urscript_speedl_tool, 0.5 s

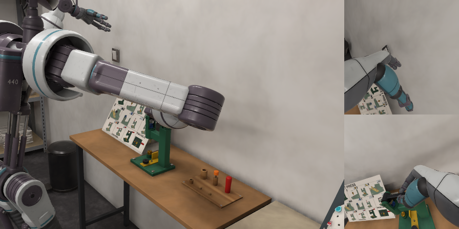R -31 585 1596, -40 61 68, 89 7 45, 0, tips 22 44 152, 24 73 154, 9 56 79. L -365 192 2080, 96 27 -9, 4 -44 -90, 119, tips 21 14 152, 30 -130 154, 6 -130 154. Base. Camera 837, 2 33 94, 100 -5 0

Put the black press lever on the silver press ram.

speedl(in_tool([-0.006, 0.001, 0.006, 0.00, 0.00, 0.00]), a=5) # right
rq_move(255) # right
set_thumb([0.000, 0.000, 0.000]) # right
set_index([0.000, 0.000, 0.000]) # right
set_middle([0.000, 0.000, 0.000]) # right
speedl(in_tool([0.000, 0.000, 0.000, 0.00, 0.00, 0.00]), a=5) # left
rq_move(0) # left
set_thumb([0.000, 0.000, 0.000]) # left
set_index([0.000, 0.000, 0.000]) # left
set_middle([0.000, 0.000, 0.000]) # left
set_base([0.000, 0.000, 0.000])
